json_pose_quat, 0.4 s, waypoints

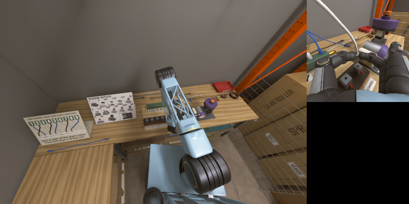R 587 -121 123, 77 -62 -14, -63 -78 0, 5, tips 0 -17 157, 30 101 175, 0 12 161, -30 93 177. Base. Head 3 53. Camera 14 208 1004, 60 3 -80, 5 -100 0
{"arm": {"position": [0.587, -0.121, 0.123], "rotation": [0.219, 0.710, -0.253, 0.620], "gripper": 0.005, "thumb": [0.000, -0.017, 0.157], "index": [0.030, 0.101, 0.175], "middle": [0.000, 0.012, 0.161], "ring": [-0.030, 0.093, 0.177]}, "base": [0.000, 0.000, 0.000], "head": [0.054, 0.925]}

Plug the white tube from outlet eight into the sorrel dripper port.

{"arm": {"position": [0.584, -0.124, 0.108], "rotation": [0.197, 0.698, -0.280, 0.628], "gripper": 0.000, "thumb": [0.000, -0.010, 0.154], "index": [0.030, 0.107, 0.170], "middle": [0.000, -0.002, 0.153], "ring": [-0.030, 0.094, 0.176]}}
